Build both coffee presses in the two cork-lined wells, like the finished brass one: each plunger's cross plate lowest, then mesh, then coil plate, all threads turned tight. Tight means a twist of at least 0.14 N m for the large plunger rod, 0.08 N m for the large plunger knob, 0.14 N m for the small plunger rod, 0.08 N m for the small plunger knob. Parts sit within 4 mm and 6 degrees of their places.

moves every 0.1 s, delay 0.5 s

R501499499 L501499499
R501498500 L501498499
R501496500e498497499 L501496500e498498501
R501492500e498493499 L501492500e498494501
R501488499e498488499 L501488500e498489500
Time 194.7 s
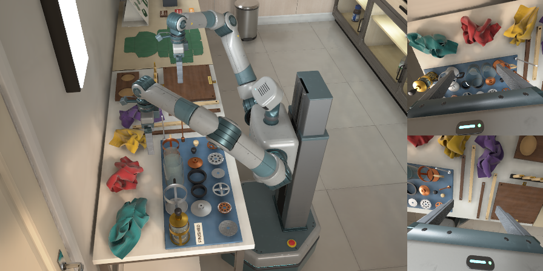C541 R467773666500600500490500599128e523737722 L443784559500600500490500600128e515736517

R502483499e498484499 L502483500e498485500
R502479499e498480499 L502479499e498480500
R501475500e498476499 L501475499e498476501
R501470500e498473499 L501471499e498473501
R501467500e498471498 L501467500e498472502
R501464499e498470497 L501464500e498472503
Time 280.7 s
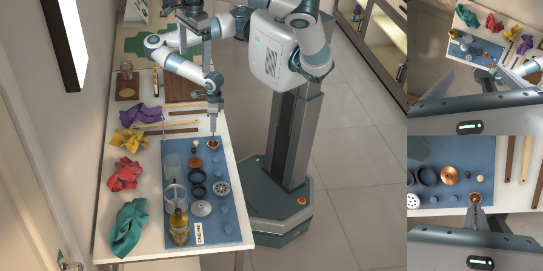C541 R507814611500600500518500598005e442736664 L490685551500600500444500583128e573637549

R500503502501576500500
R500503502501576500500
R500503502501576500500
R500503502500576500500
R501503502500576500500e506523505
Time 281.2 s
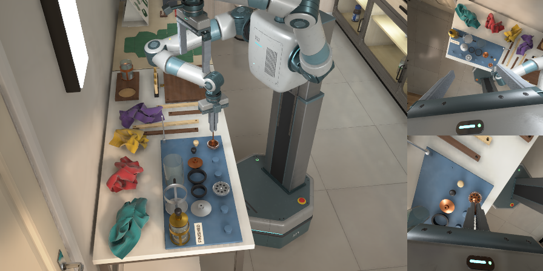C541 R507814611500600500593500536005e443744667 L490685551500600500444500583128e573637549

R501503502500576500500
R501503501501576500500
R501503501501572500500
R501503501500553500500
R501503501500531500500
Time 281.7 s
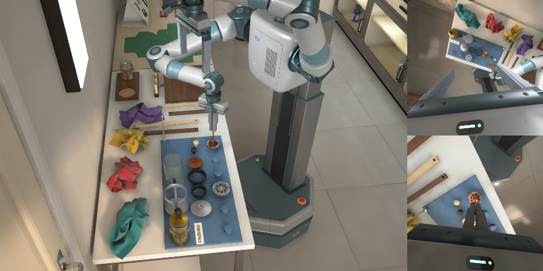C541 R507814611500600500572500431005e445754669 L490685550500600500444500583128e573637549

hold
hold
hold
hold
R501501501500500500513e496494502
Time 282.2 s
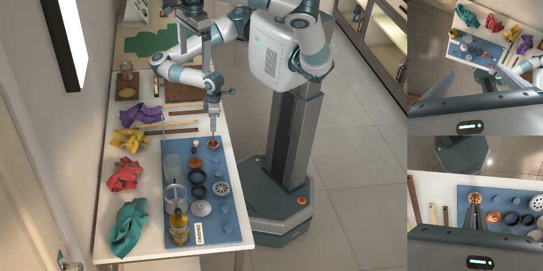C541 R507814611500600500497500400005e448762669 L490685551500600500444500583128e573637549

R501499501500497500500e493484500
R500498501500478500500e490473498
R500497501500456500500
R501498501500439500500
R501498501500431500500
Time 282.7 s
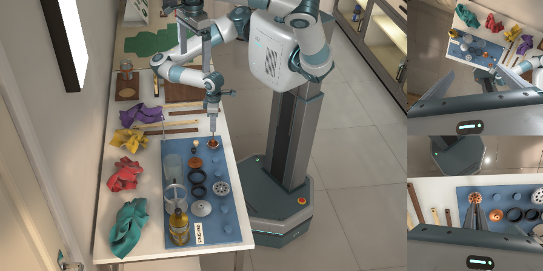C541 R507814611500600500493500400007e448762669 L490685551500600500444500583128e573637549

R501499501500428500500e494478498
R500499501500427500500
R500499501500427500500
R501499501500427500500
R501499501500427500500
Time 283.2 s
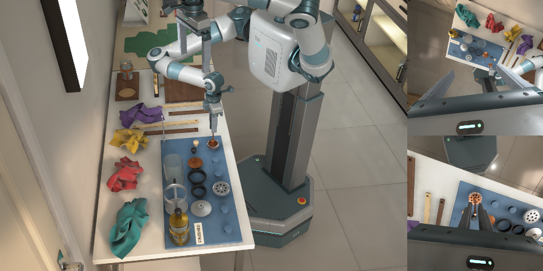C541 R507814611500600500537500407018e445754668 L490685551500600500444500583128e573637549

R501499501500426500500e497480497
R501499500500426500500
R500499500500426500500
R501499500501427499500
R500499501501427500500e498482497
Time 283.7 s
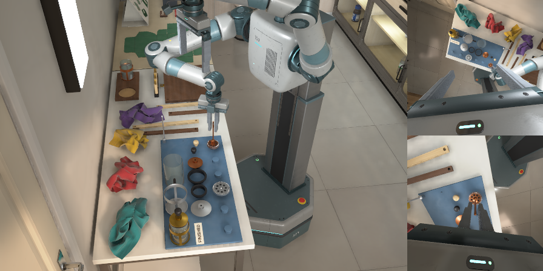C541 R507814611500600500598500480018e443746667 L490685550500600500444500583128e573637549

R501500501500427500500
R501500501500427500500
R501499501500427500500e499480496
R501499501500426500500
R500499500500426500500
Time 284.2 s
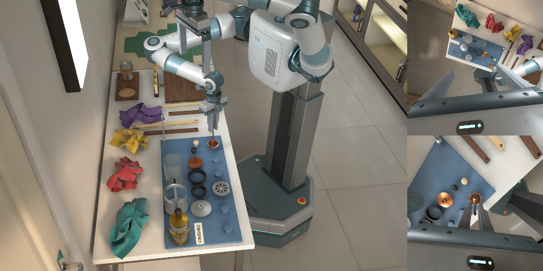C541 R507814611500600500569500572018e442739665 L490685550500600500444500583128e573636549

R501499501500426500500
R501499501500427500500
R501499501500427500500e501483496
R501499501500427500500
R500499501500427500500
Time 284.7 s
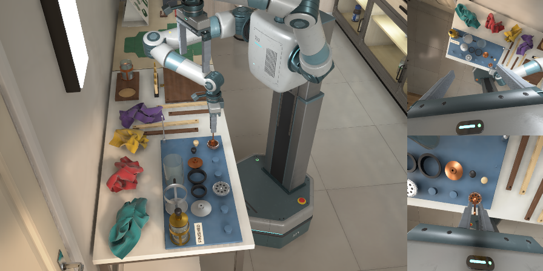C541 R507814611500600500467500594018e442730663 L490685550500600500444500583128e573637549

R500499500500427500500
R500500501500430500500e502485496
R501499500500449500500
R501499501500470500500
R501499501
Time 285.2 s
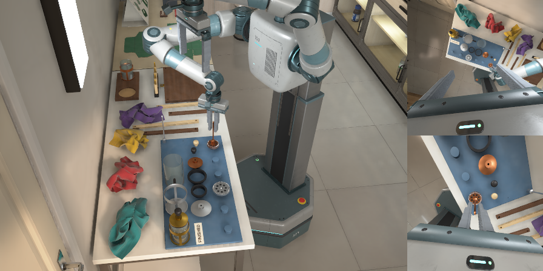C541 R507814611500600500406500533018e442725662 L490685551500600500444500583128e573636549

R501499501500496500482
hold
hold
hold
hold
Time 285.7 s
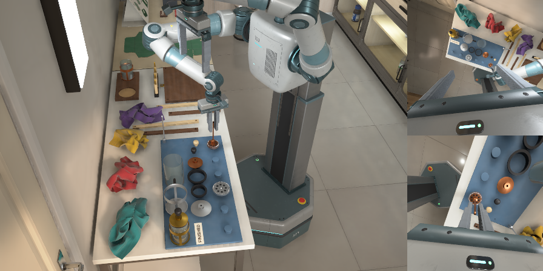C541 R507814611500600500408500460018e443719660 L490685550500600500444500583128e573637549

R501501501
R501503501500504500500
R501503501500523500500
R500503501500545500500
R500503501500563500500
R500503501500572500500
R500503501500575500500e498518506
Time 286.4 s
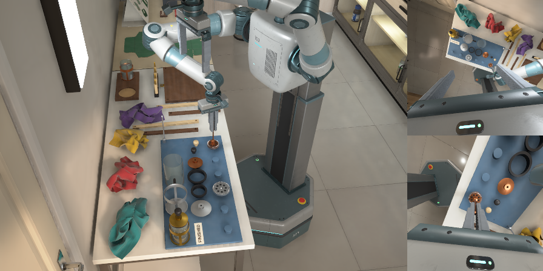C541 R507814611500600500408500460005e443719660 L490685551500600500444500583128e573637549

R500503501500576500500
R500503501500576500500
R500503501500576500500
R500503501500576500500
R500503501500576500500
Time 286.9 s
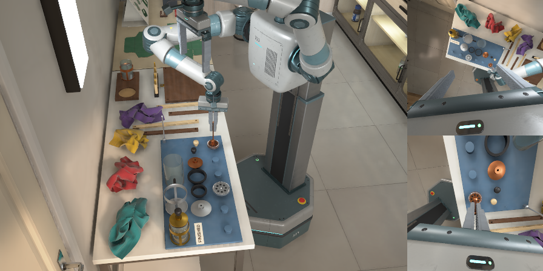C541 R507814611500600500406500533005e442725662 L490685550500600500444500583128e573637549

R500503501500576500500e501520505
R500504501500576500500
R500504501500576500500
R500504501500576500500
R500504501500576500500e502521505
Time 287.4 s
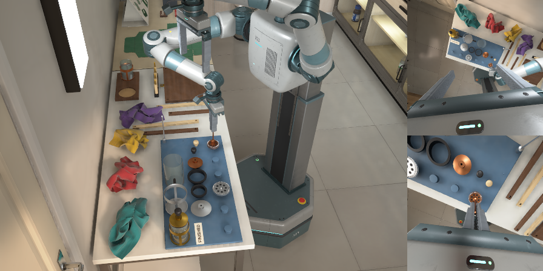C541 R507814611500600500469500595005e442730663 L490685550500600500444500583128e573637549

R500504501500576500500
R500504502500576500500
R500504502500576500500
R500504502500576500500
R500504502501576500500e504523505
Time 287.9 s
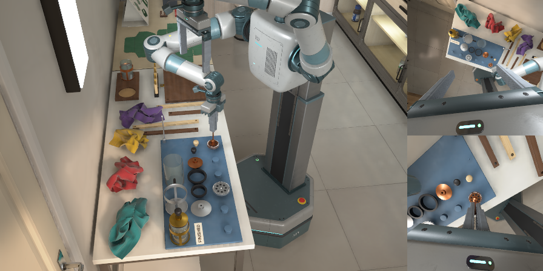C541 R507814611500600500565500576005e442738665 L490685550500600500444500583128e573637549

R500504502501576500500
R501504502501576500500
R501504502500576500500
R501504502500576500500
R501504502500576500500e507526506
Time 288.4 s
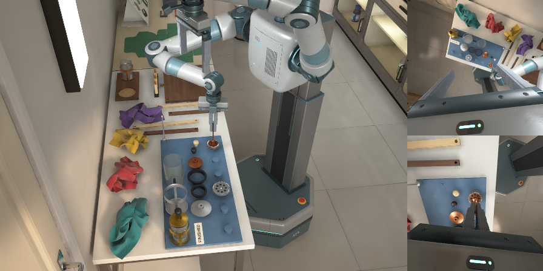C541 R507814611500600500599500484005e443746667 L490685550500600500444500583128e573637549

R501504501500573500500e507523504
R501504501500554500500
hold
R501504501500513499500
hold
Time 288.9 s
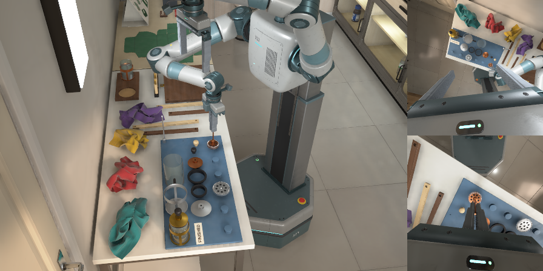C541 R507814611500600500528500404005e446756669 L490685551500600500444500583128e573637549

hold
hold
R501502501500500500513
R501500501500497500500
R501499501500478500500
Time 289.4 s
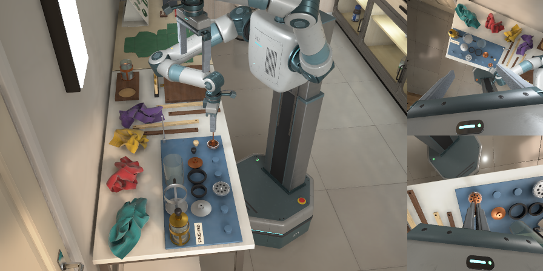C541 R507814611500600500482500402005e447760669 L490685551500600500444500583128e573637549

R501497501500455500500
R501498501500437500500
R501499501500429500500
R500499501500426500500e493476498
R500499501500425500500
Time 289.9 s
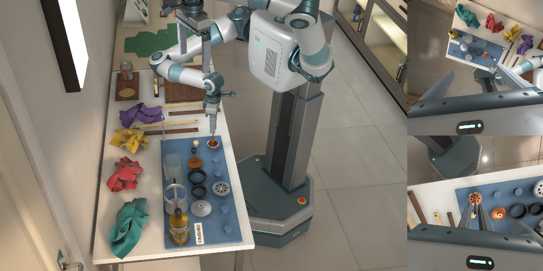C541 R507815611500600500486500401018e447760669 L489685550500600500444500583128e573637549

R500499501500425500500
R501499501500425500500
R501499500500425500500
R501499500500425500500e496478496
R501499500500425499500
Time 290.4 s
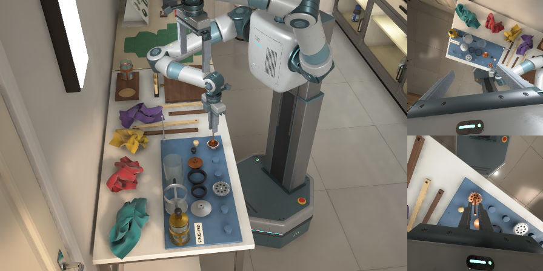C541 R507814611500600500570500429018e445752668 L490685550500600500444500583128e573636549

R500499501500425500500
R500499501500425500500
R501499501500425500500
R501499501500425500500
R501499501500424500500e499480496
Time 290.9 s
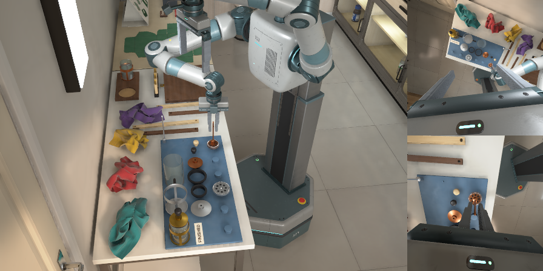C541 R507814611500600500597500523018e443743666 L490685550500600500444500583128e573637549

R501500501500424500500
R501499500500424500500
R501500500500425500500
R500499501500425500500
R500499501500425500500e501480495
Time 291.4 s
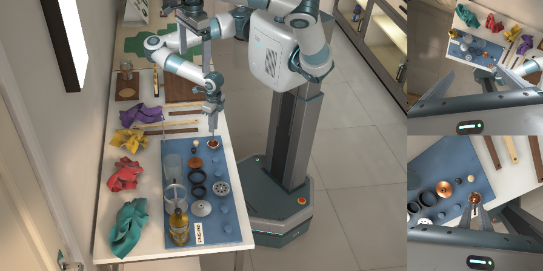C541 R507814611500600500541500591018e442738665 L490685551500600500444500583128e573637549

R500499501500425500500
R501499501500425500500
R501499501500425500500
R501499501500425501500
R501499501500429500500e503484494
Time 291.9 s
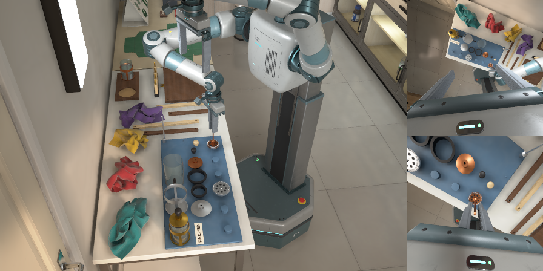C541 R507814611500600499435501576018e442729663 L490685550500600500444500583128e573637549

R501499501500447500500
hold
R501500501
R500500501500496500482
hold
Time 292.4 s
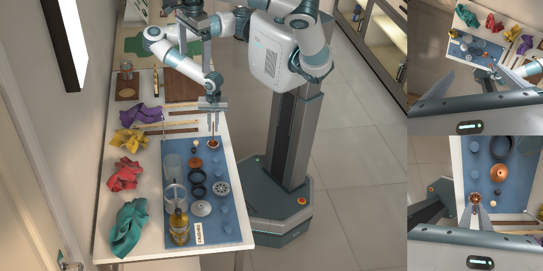C541 R507814611500600500401500485018e443723661 L490685551500600500444500583128e573637549

hold
hold
hold
R501501501
R501503501500504501500
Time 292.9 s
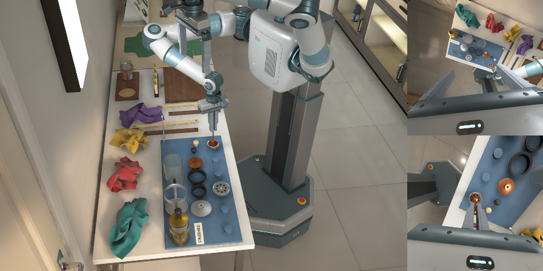C541 R507814611501600500409501459005e443720661 L490685550500600500444500583128e573637549

R501503501500523501500
R501503501500545500500
R500503501500563500500
R500503501500572500500e497519507
R500503500500575500500
R500503500500576500500
R500503501500576500500
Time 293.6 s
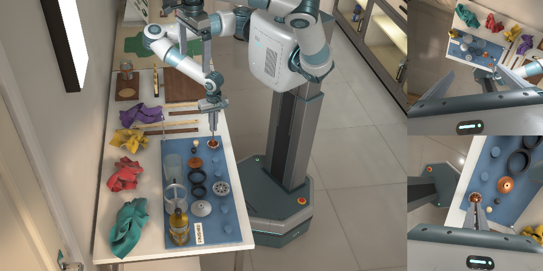C541 R507814611500600500403500476005e443722660 L490685551500600500444500583128e573637549

R500503501500576500500e498521508
R500503501500576500500
R500503501500576500500
R500503501500576500500
R500503501500576500500e501521506
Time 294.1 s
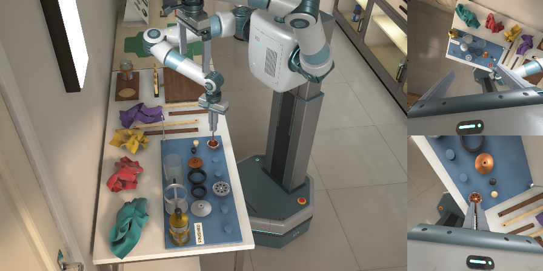C541 R507814611500600500420500560005e442727662 L490685551500600500444500583128e573637549

R500503501500576500500
R500503501500576500500
R500503501500576500500
R500503501500576500500e503522505
R500503501500576500500
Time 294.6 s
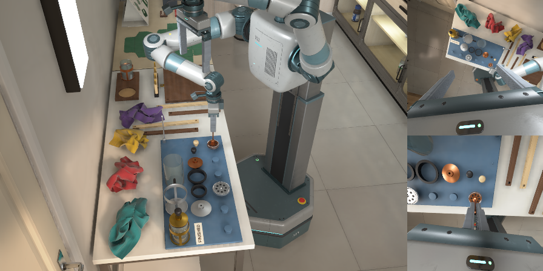C541 R507814611500600500509500600005e442735664 L490685550500600500444500583128e573637549

R501503502500576500500
R501504502500576500500
R501504502500576500500e504523506
R501504501500576500500
R501504501500576500500
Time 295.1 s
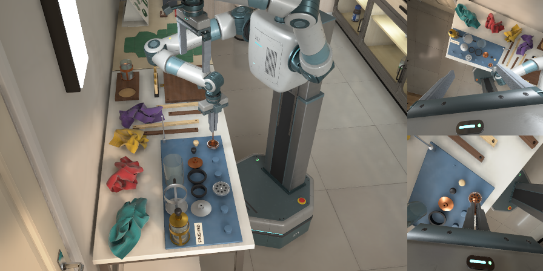C541 R507814611500600500590500544005e443742666 L490685550500600500444500583128e573637549

R501504501500576500500
R501504501500576499500
R501504501500576499500e507526507
R501504501500573499500e507524506
R501504501500554500500
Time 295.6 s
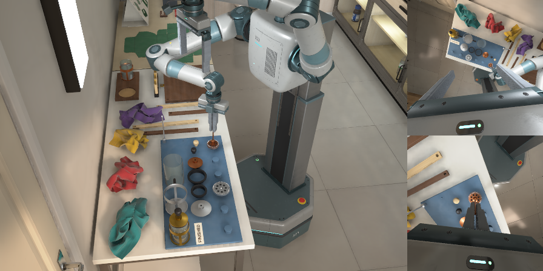C541 R507814611500600500578500438005e445752668 L490685551500600500444500583128e573637549

hold
hold
hold
hold
hold
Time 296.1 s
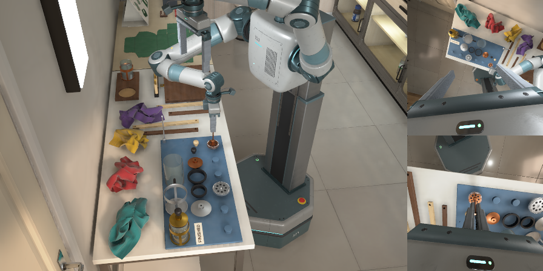C541 R507814611500600500500500400005e447759669 L490685551500600500444500583128e573637549

R501501501500501499513
R501500501500497499500
R501499501500478500500e494483499
R501497501500455500500e490467495
R501497501500437500500
R501498501500429500500
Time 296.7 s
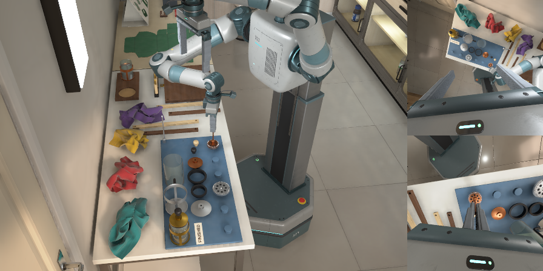C541 R507814611500600500482500402005e448761669 L490685551500600500444500583128e573637549

R500499501500426500500e493475498
R500499501500426500500
R500499501500425500500
R501499501500425499500
R501499500500425499500e496480498
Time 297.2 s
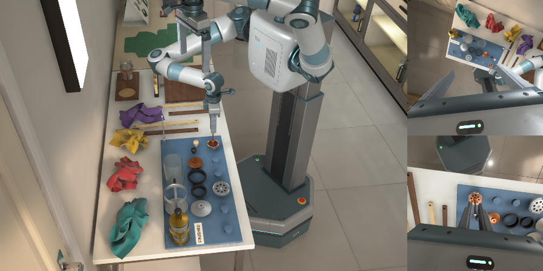C541 R507814611500600500528500404018e445753668 L490685551500600500444500583128e573637549

R501499500500425500500
R501499500500425500500
R501499501500425500500e497480497
R501500501500425500500
R501499501500425499500
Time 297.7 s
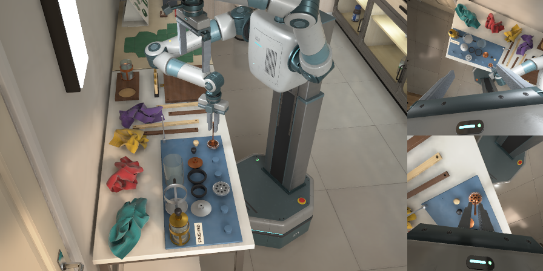C541 R507814611500600500593501463018e443746667 L490685550500600500444500583128e573636549

R501499501500425500500e498482498
R500499500500425500500
R500500501500425500500
R500499500500425500500e500482496
R501499501500425500500
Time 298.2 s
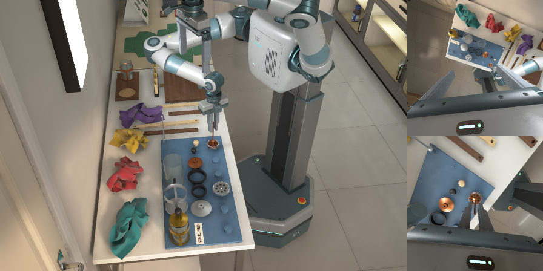C541 R507814611499600500574500568018e442737665 L490685550500600500444500583128e573637549

R501499501500425500500
R501499501500425500500e501483496
R501499501500425500500
R501499501500425500500
R501500501500425500500e503482494
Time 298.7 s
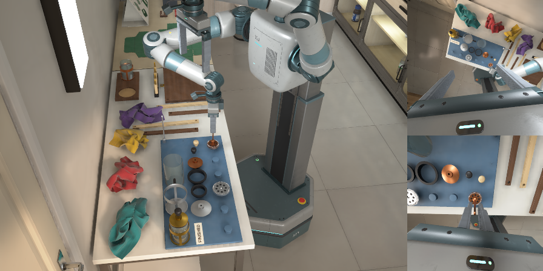C541 R507814611500600500491500600018e442731663 L490685550500600500444500583128e573636549

R500500501500425500500
R500499500500429500500
R500499501500448500500
R501499501500470500500
hold
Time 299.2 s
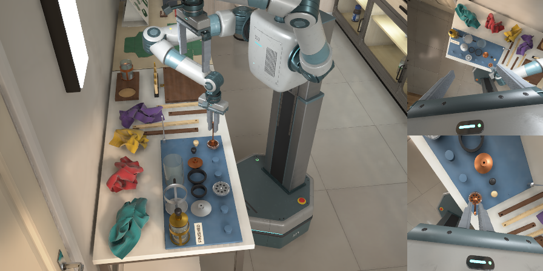C541 R507814611500600500410500544018e443724662 L490685551500600500444500583128e573636549

R501499501500496500482
hold
hold
hold
hold
